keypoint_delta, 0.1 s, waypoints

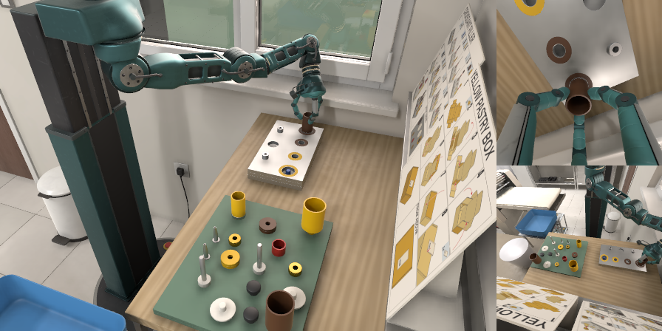R 208 709 1194, 0 100 0, -22 0 97, 34, tips 0 -26 152, 21 12 152, -22 13 151. Base. Camera 810, 0 61 79, 100 1 0

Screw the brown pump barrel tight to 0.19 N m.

R500498500497500514503500486t500505499i494497498m506496498 B500500500
